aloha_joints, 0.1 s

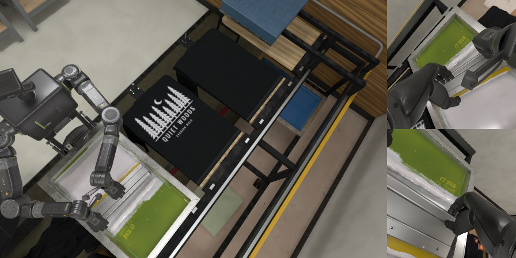R joints 64 38 -61 84 46 -76 44, 590 -233 61, -11 0 -99, 99 -7 -11, 19, tips 15 28 124, 19 62 125, 4 62 125, -13 61 121, -28 58 109. L joints 94 -4 -83 53 77 -89 53, 541 -83 184, -39 3 -92, -92 6 39, 51, tips 15 -14 124, 21 -80 126, 4 -80 125, -12 -80 122, -27 -83 109. Torso joints 323. Base. Camera 857 3 1568, -14 31 -94, 78 62 9
[1.643, -0.077, -1.444, 0.925, 1.338, -1.550, 0.927, 0.53, 0.015, -0.014, 0.124, 0.021, -0.080, 0.126, 0.004, -0.080, 0.125, -0.012, -0.080, 0.122, -0.027, -0.083, 0.109, 1.109, 0.670, -1.063, 1.473, 0.801, -1.323, 0.769, 0.19, 0.015, 0.028, 0.124, 0.019, 0.062, 0.125, 0.004, 0.062, 0.125, -0.013, 0.061, 0.121, -0.028, 0.058, 0.109, 0.323, 0.000, 0.000, 0.000]

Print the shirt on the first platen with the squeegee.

[1.640, -0.076, -1.445, 0.927, 1.337, -1.548, 0.928, 0.53, 0.015, -0.014, 0.124, 0.021, -0.080, 0.126, 0.004, -0.080, 0.125, -0.012, -0.081, 0.122, -0.027, -0.082, 0.109, 1.043, 0.769, -1.048, 1.699, 0.638, -1.256, 0.906, 0.04, 0.019, 0.063, 0.110, 0.020, 0.042, 0.117, 0.004, 0.052, 0.121, -0.012, 0.058, 0.120, -0.028, 0.059, 0.109, 0.323, 0.000, 0.000, 0.000]
